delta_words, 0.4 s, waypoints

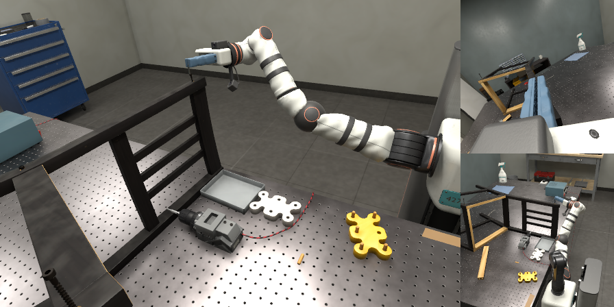R -128 250 810, -78 -11 -62, -63 15 76, 3. Camera 627, -5 56 82, 100 10 0

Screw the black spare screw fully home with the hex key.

R right 0 tipaway 0 close 3
